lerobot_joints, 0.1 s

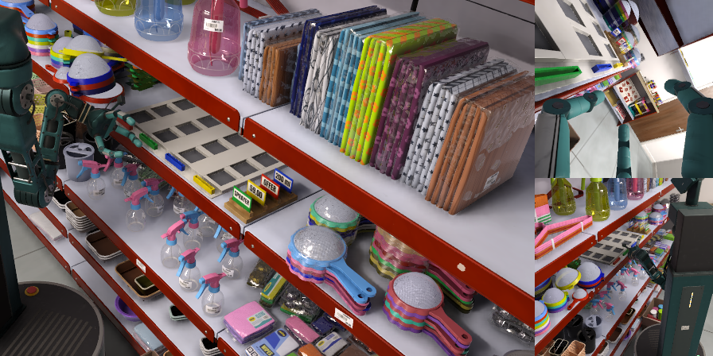R joints -93 5 143 -65 -104 105, 297 210 414, 92 -36 -15, -25 -85 47, 87, tips 0 -41 152, 63 37 152, -35 20 152. Torso joints 527. Base. Camera 940 -1126 1315, -14 82 -56, 96 25 12
{"j1.pos": -93.3, "j2.pos": 5.1, "j3.pos": 143.0, "j4.pos": -65.3, "j5.pos": -103.5, "j6.pos": 105.3, "grip.pos": 59, "thumb_x.pos": 0.0, "thumb_y.pos": -40.8, "thumb_z.pos": 152.0, "index_x.pos": 63.4, "index_y.pos": 36.6, "index_z.pos": 152.3, "middle_x.pos": -35.3, "middle_y.pos": 20.4, "middle_z.pos": 152.2, "t1.pos": 527.2, "forward.pos": 0.0, "left.pos": 0.0, "turn_left.pos": 0.0}

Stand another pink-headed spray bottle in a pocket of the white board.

{"j1.pos": -94.7, "j2.pos": -6.4, "j3.pos": 141.3, "j4.pos": -63.5, "j5.pos": -98.2, "j6.pos": 116.7, "grip.pos": 59, "thumb_x.pos": 0.0, "thumb_y.pos": -41.0, "thumb_z.pos": 152.0, "index_x.pos": 64.0, "index_y.pos": 36.4, "index_z.pos": 152.4, "middle_x.pos": -35.4, "middle_y.pos": 20.5, "middle_z.pos": 152.2, "t1.pos": 527.2, "forward.pos": 0.3, "left.pos": 0.0, "turn_left.pos": 0.0}
